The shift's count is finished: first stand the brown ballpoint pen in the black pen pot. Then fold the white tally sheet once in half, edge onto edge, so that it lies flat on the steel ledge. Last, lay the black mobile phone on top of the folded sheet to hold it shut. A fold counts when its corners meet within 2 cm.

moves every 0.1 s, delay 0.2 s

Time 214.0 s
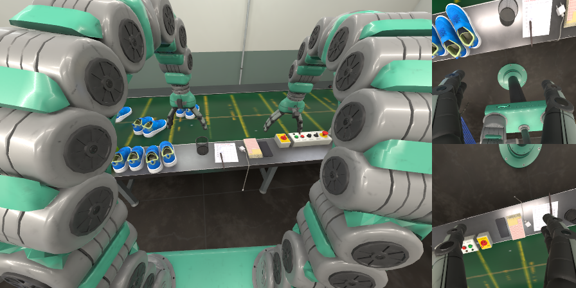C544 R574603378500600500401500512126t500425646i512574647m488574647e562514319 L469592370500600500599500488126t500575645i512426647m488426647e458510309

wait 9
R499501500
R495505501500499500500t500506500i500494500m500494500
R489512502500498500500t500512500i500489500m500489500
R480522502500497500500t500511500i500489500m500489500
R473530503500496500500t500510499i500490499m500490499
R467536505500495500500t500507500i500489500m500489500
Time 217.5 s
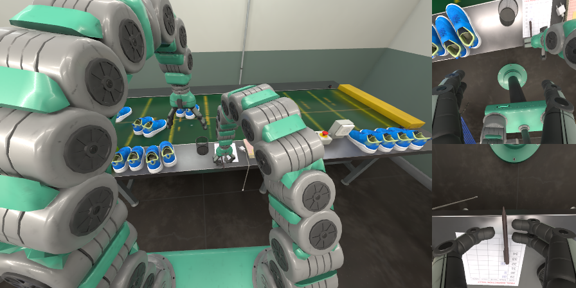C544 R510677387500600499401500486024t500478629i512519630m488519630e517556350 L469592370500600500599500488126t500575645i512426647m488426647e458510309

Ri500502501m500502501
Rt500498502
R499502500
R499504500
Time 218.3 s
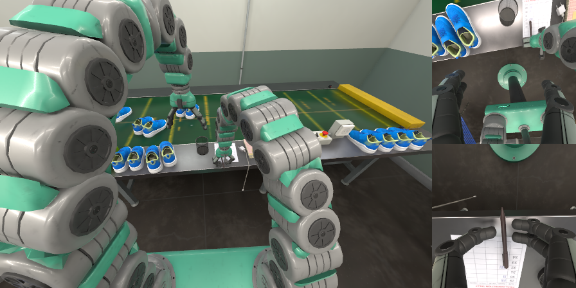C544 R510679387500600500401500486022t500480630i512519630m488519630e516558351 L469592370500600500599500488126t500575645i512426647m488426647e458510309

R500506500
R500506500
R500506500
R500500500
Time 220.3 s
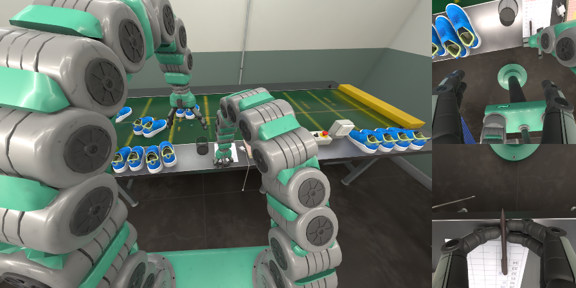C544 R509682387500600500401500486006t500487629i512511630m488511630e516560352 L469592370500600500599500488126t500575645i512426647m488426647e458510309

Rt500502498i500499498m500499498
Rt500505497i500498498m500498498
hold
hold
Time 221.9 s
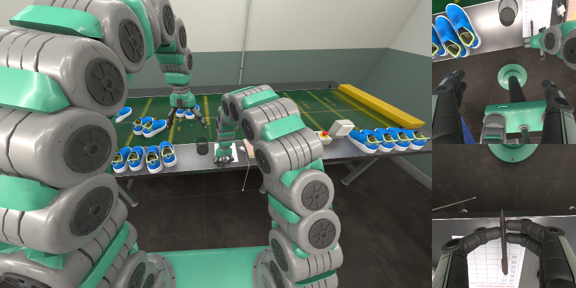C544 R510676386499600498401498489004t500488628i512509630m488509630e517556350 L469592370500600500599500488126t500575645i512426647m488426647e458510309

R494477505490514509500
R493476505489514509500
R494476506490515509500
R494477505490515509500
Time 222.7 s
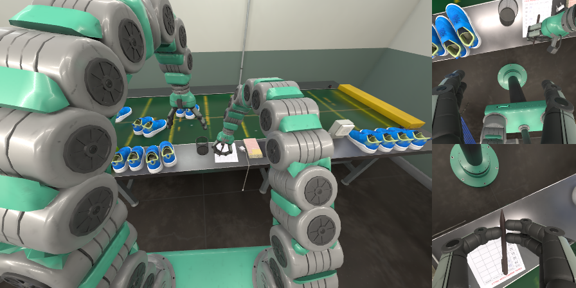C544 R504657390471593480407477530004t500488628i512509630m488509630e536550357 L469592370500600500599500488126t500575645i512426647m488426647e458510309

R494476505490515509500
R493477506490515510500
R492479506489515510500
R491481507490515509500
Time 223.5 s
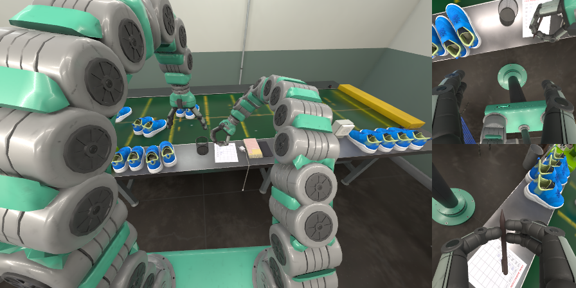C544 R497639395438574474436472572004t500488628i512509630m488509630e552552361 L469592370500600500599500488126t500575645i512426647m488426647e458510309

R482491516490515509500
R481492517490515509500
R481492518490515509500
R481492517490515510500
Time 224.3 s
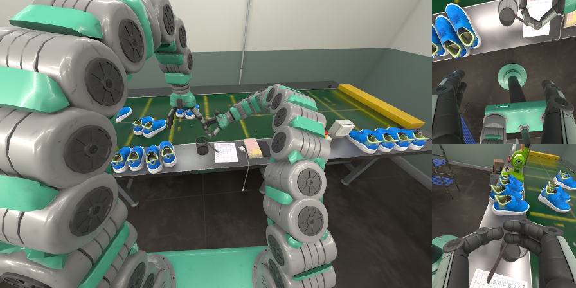C544 R482630408414549488478485596000t500491627i512507629m488507629e557562366 L469592370500600500599500488126t500575645i512426647m488426647e458510309

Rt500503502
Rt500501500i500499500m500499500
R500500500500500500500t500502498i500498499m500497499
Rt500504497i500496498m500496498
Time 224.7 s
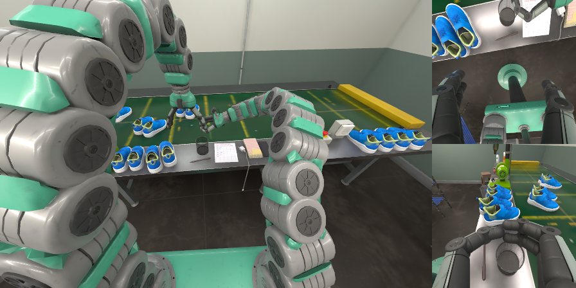C544 R477627413409541496492492599000t500493630i512505631m488505630e557564366 L469592370500600500599500488126t500575645i512426647m488426647e458510309

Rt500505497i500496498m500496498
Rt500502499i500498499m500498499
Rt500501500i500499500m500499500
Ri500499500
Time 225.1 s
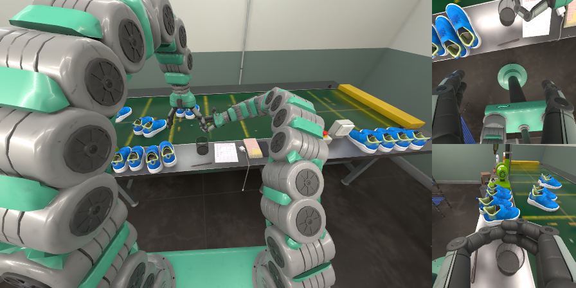C544 R477627413409541496492493599000t500494628i512503630m488503630e557564366 L469592370500600500599500488126t500575645i512426647m488426647e458510309

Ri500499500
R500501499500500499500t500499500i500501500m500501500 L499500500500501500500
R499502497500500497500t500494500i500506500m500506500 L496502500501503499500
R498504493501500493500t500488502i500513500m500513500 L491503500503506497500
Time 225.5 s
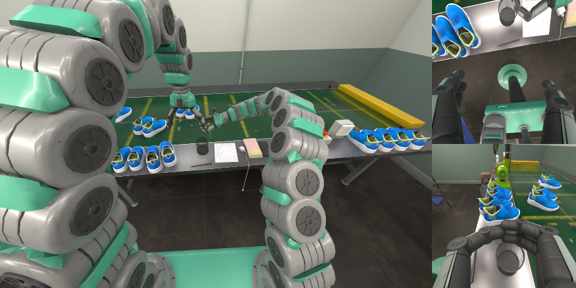C544 R477627413409541496492492599000t500494629i512503630m488503630e557564366 L469592370500600500599500488126t500575645i512426647m488426647e458510309

R498508488501499489500t500487500i500515500m500515500 L486505500505509496500
R497511484501499486500t500490500 L481507499506511495500
R497513482501499483500 L478507501507514494500
R496513480501499481500t500498500 L476507501508515493500
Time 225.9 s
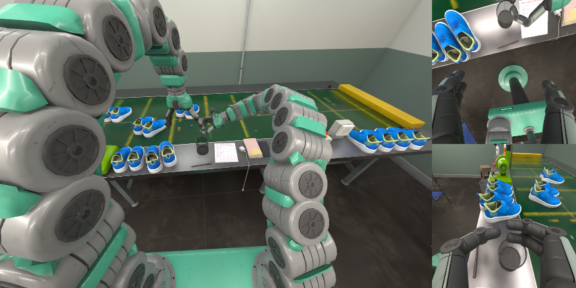C544 R476629411413549496491492599012t500484630i512514630m488513630e554560364 L465593370503600503598497480126t500575645i512426647m488426647e454510307

R496512480501499481500 L476509500508515493500
R496513480502499481500 L476509500508515493500
R496514480502499481500 L476509501509516493500
R495514479501499481500 L476509500508516493500
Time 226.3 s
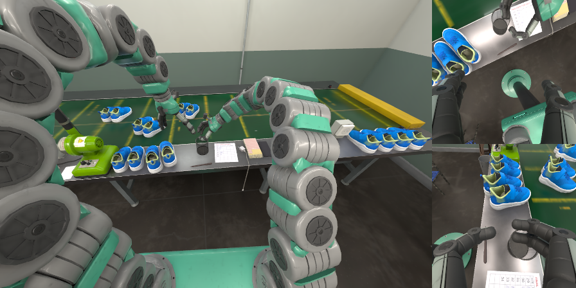C544 R475635403427568496488493599023t500479629i512520630m488519630e544550357 L456597371515598512591491460126t500575645i512426647m488426647e438510302

R496513481501499481500 L476508501508515493500
R496514481502499481500 L476508502509515493500
R495514481502499481500 L476509501509515493500
R495517481501499481500 L477509500508515494500
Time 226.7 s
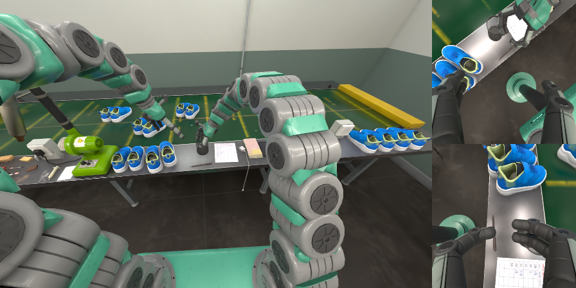C544 R474641395448585497485495599023t500479629i512520630m488519630e527544349 L447600371528594518579488439126t500575645i512426647m488426647e419515299

R494522484501499481500 L479509501506514495500
R493528488501499482500 L482507501505511495500
R492535492501499484500 L487505501504508496500
R492540496501499486500 L492502501503504498500
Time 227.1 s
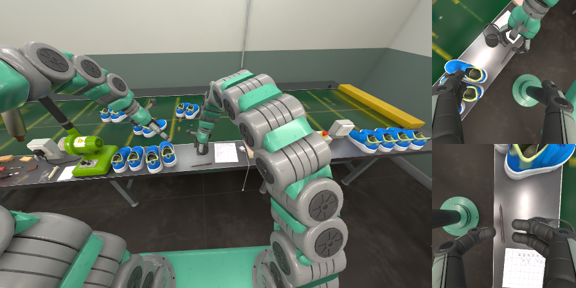C544 R472649387472596498483497599023t500479629i512520630m488519630e508544340 L438604372541589521563489423126t500575645i512426647m488426647e401524297

R492542498501500487500 L497501501
R494539499501500489500
R496532500501500493500
R498525500
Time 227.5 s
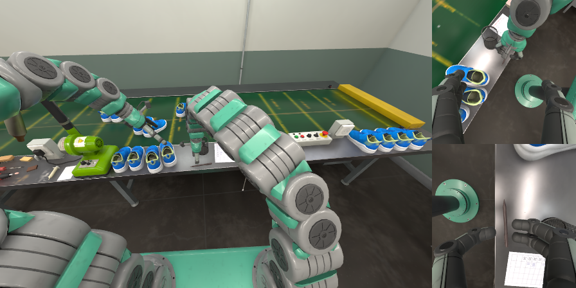C544 R469664385493600499482500598023t500479629i512520630m488519630e492556339 L434605372546586521556490418126t500575645i512426647m488426647e395528297

R499519500501500499500
R499513500 L500500500500501500500
R499506500
hold
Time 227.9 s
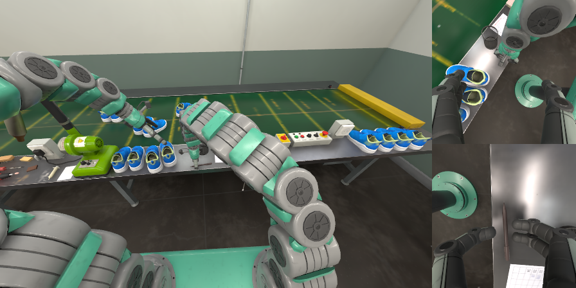C544 R469676385500600500482500598023t500479629i512520630m488519630e487565341 L434605372546586521557490418126t500575645i512426647m488426647e395528297

hold
R500502501
R499504502500499500500
R499505502
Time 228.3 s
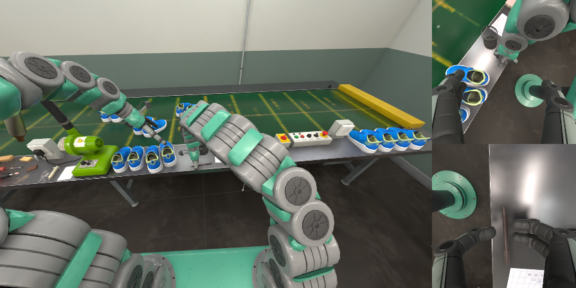C544 R468677385500600500482500598023t500479629i512520630m488519630e486566341 L434605372546586521556490418126t500575645i512426647m488426647e395528297

R499506501
R500507500
R500507500
R500506500
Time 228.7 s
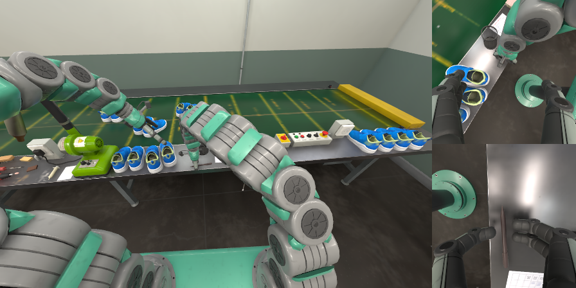C544 R468679386500600500481500598023t500479629i512520630m488519630e486567342 L434605372546586521556490418126t500575645i512426647m488426647e395528297

R500505500
R500503500
R500502500
Ri500500501
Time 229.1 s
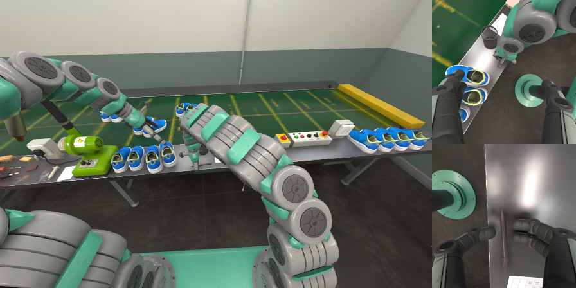C544 R468682386500600500481500598023t500479629i512520630m488519630e486569343 L434605372546586521556490418126t500575645i512426647m488426647e395528297

Rm500500501
Rt500504501i500498501m500498501
Rt500505501i500496501m500496501
Ri500495500m500495500
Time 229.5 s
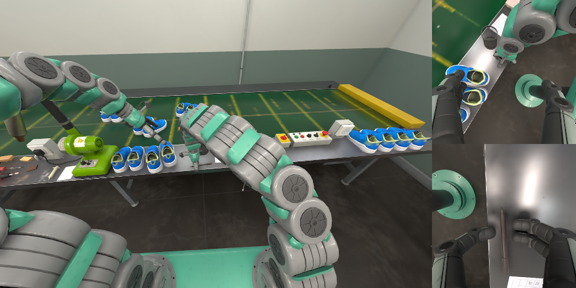C544 R468682386500600500481500598023t500479629i512519630m488519630e486569343 L434605372546586521556490418126t500575645i512426647m488426647e395528297

Rt500503500i500495500m500495500
Rt500503500i500495500m500495500
Ri500495500m500495500
Rt500503500i500496500m500495500
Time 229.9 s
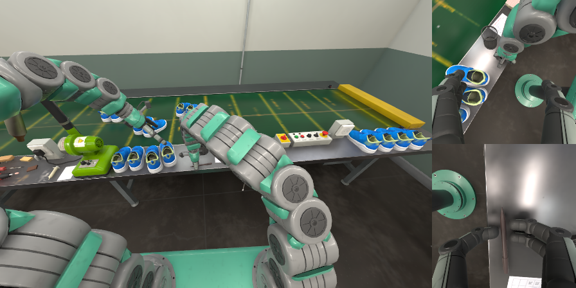C544 R468682386500600500481500598014t500484629i512515630m488515630e486569343 L434605372546586521556490418126t500575645i512426647m488426647e395528297

Rt500503500i500496500m500496500
Rt500503501i500496501m500496501
Rt500498501i500496501m500501501
Rt500501499i500500499m500499499
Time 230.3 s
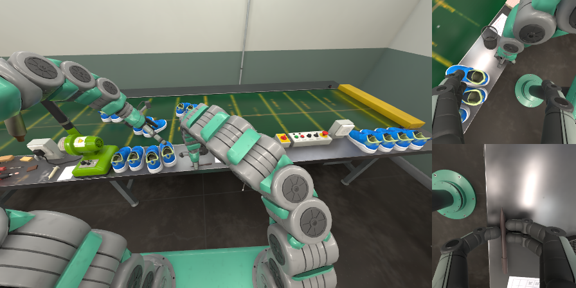C544 R468682386500600500481500598006t500487629i512510630m488510630e486569343 L434605372546586521556490418126t500575645i512426647m488426647e395529297

Rt500503497i500498498m500497498
Rt500506496i500497497m500496497
R500501500i500497498m500496498
Rt500505498i500496499
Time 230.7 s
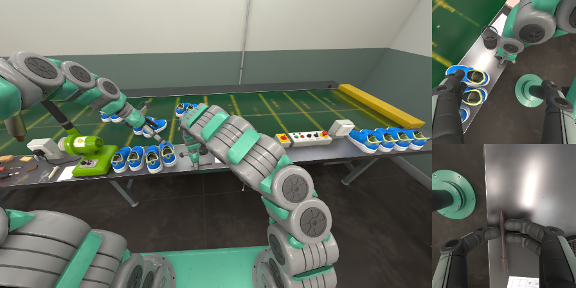C544 R468682386500600500481500598004t500487629i512509630m488509630e486569343 L434605372546586521556490418126t500575645i512426647m488426647e395528297

R500501500m500496499
hold
Rt500505498m500495498
hold
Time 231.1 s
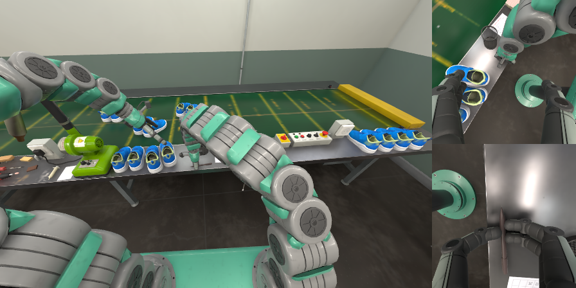C544 R468682386500600500481500598003t500488628i512508630m488508629e486569343 L434605372546586521556490418126t500575645i512426647m488426647e395528297

hold
R501496498
R501490497
R502484498500500502500i500495497
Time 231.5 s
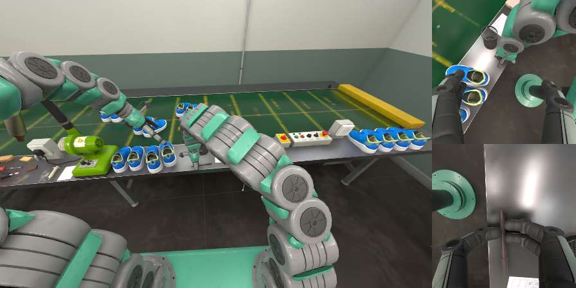C544 R468682386500600500481500598003t500488628i512508630m488508630e486569343 L434605372546586521556490418126t500575645i512426647m488426647e395528297

R502480500500501504500
R503475503499502508500
R504471505499502512500
R505468506498502516500
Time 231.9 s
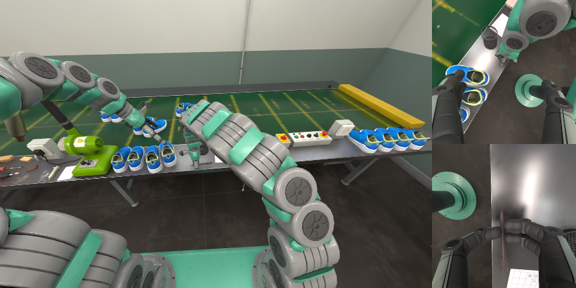C544 R469676385497600500481499598003t500488629i512508630m488508630e487564341 L434605372546586521556490418126t500575645i512426647m488426647e395529297

R505465507498503518500
R505463508498503518500
R505462507498503518500
R505463508498503519500
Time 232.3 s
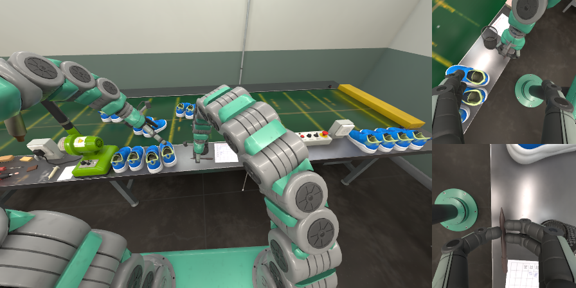C544 R470663388477597499485497599003t500488629i512508630m488508630e502553344 L434605372546586521556490418126t500575645i512426647m488426647e395529297

R505465509498503519500
R504468512498503519500
R503470515498503519500
R503474519498504519500
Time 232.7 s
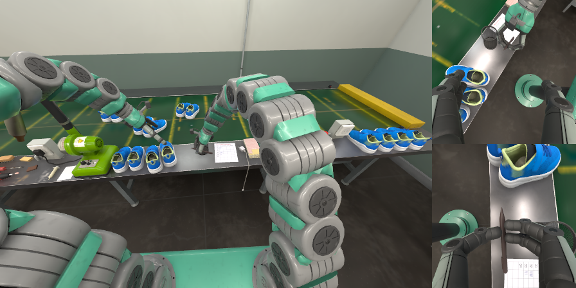C544 R471648391452588499490496599003t500488629i512508630m488508630e522545347 L434605372546586521556490418126t500575645i512426647m488426647e395529297

R503478521498504519500
R502482524498503519500
R501484526499503519500
R500485528499503519500
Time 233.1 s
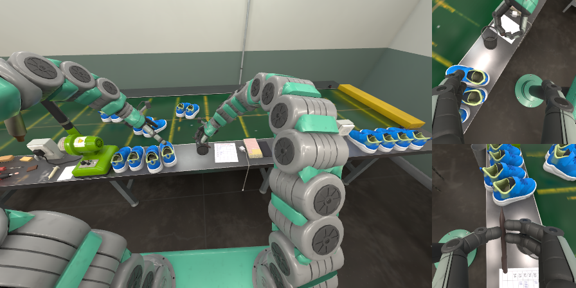C544 R472636398430572500496497600003t500488629i512508630m488508630e541547352 L434605372546586521556490418126t500575645i512426647m488426647e395529297

R500486529499503519500
R500489527499503518500
R501491523499503516500
R501491518499503512500
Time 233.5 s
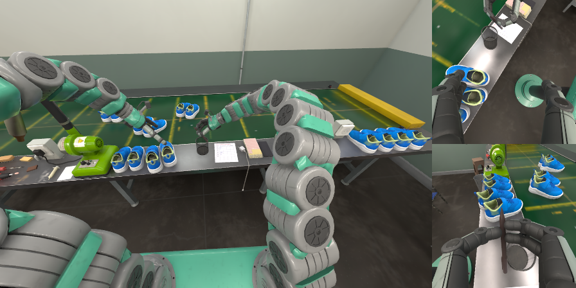C544 R472629409414551502501498600003t500488629i512508630m488508630e552558360 L434605372546586521556490418126t500575645i512426647m488426647e395529297

R500495511499502508500
R499498505
R499500502500500502500
hold
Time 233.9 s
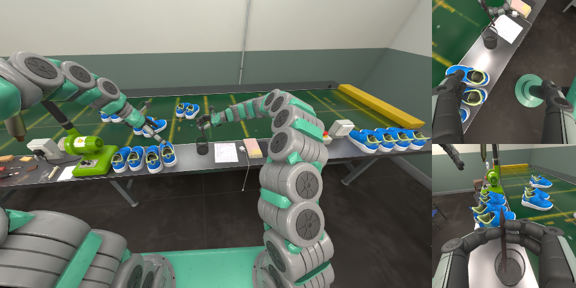C544 R472625417407536504504500600003t500488629i512508630m488508630e556566364 L434605372546586521556490418126t500575645i512426647m488426647e395529297

R500500500
R500500501
R497506501
R493515501
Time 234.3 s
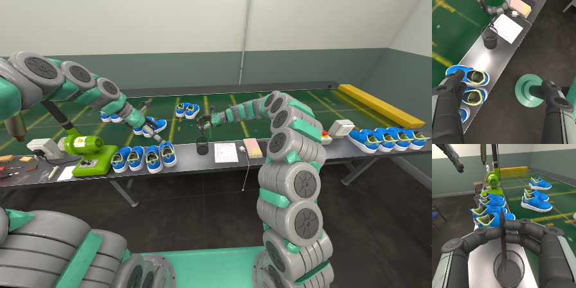C544 R472625417406534504504500600003t500488629i512508630m488508630e556568365 L434605372546586521556490418126t500575645i512426647m488426647e395528297

R491525501
R492534501
R497539499
R503540497
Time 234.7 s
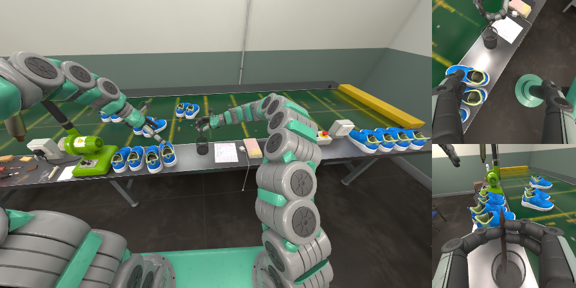C544 R470631418406534504504500600003t500488629i512508630m488508630e554572366 L434605372546586521556490418126t500575645i512426647m488426647e395528297

R506535496
R505527497
R504520498
R502515499
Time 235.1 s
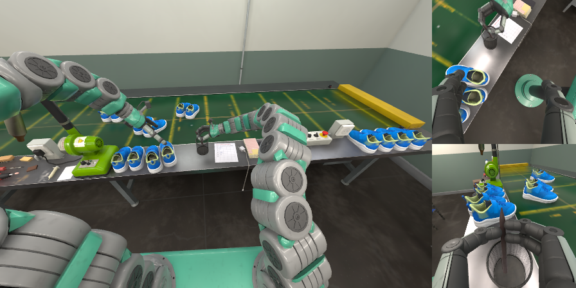C544 R470647417406534504504500600003t500488629i512508630m488508630e554582369 L434605372546586521556490418126t500575645i512426647m488426647e395528297

R501509499
hold
hold
hold
